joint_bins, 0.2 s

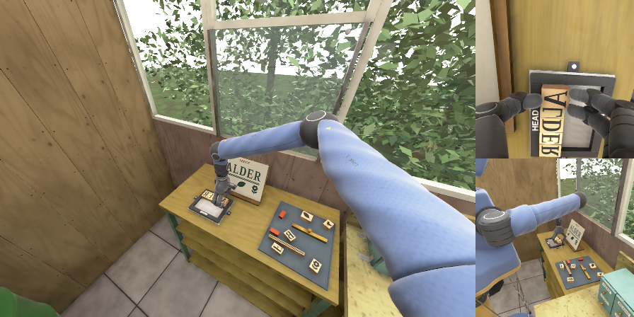R joints 92 0 -117 80 -64 8 12, 760 166 893, -3 0 -100, -93 36 3, 41, tips 0 -32 159, 15 32 161, -15 32 161. Torso joints 826. Camera 146 8 1658, 81 10 -58, 12 -99 0

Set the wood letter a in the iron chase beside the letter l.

127 127 128 127 128 128 128 44 128 128 128 128 128 128 128 128 128 128
